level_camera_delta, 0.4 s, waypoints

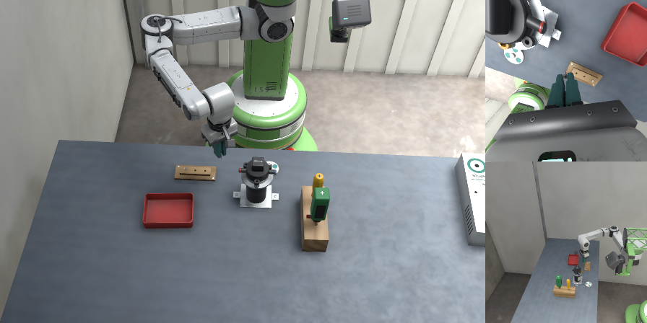R -46 1332 1095, 0 100 0, -84 0 -54, 8. Base. Camera 2344, 1 78 62, 100 -2 0

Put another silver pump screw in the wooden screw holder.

R433559531500552500492 B500500500
